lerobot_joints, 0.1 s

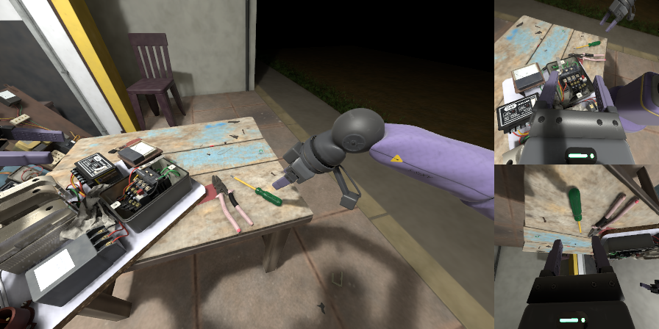R joints 106 55 -78 111 -94 68 7, 477 -111 655, 33 38 -86, -75 66 0, 46. L joints 73 64 -11 68 125 -96 120, 465 298 777, 35 -87 -34, -93 -37 0, 55. Torso joints 16. Camera 224 -6 935, 73 -6 -68, -8 -100 0
{"right_j1.pos": 105.8, "right_j2.pos": 55.4, "right_j3.pos": -77.6, "right_j4.pos": 111.0, "right_j5.pos": -93.9, "right_j6.pos": 67.8, "right_j7.pos": 6.6, "right_grip.pos": 67, "left_j1.pos": 73.2, "left_j2.pos": 63.7, "left_j3.pos": -11.4, "left_j4.pos": 68.3, "left_j5.pos": 124.7, "left_j6.pos": -95.7, "left_j7.pos": 119.9, "left_grip.pos": 81, "t1.pos": 16.4}

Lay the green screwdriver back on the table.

{"done": true}
